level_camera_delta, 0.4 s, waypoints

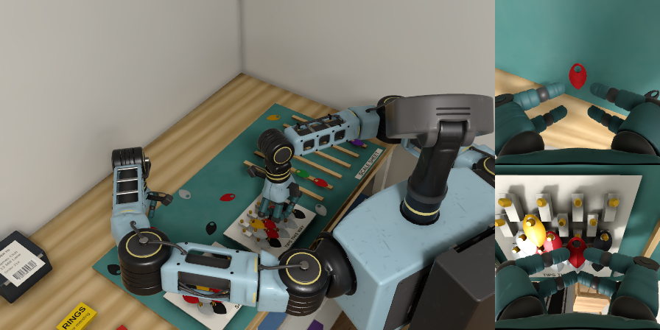R 67 980 845, 8 100 -5, 58 -1 82, 15, tips 19 -16 108, 19 15 108, -19 6 108, -19 -6 108. L -289 992 828, -3 100 1, -20 0 -98, 28, tips 18 22 109, 19 -22 109, -19 -22 109, -19 22 109. Base. Camera 1023, -1 69 72, 100 2 0

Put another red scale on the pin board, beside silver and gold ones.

R500503500500500500485t500502499i500498499m500497498r500502498 L500500500500501500499t500500500i500500500m500500500r500500500 B500500500
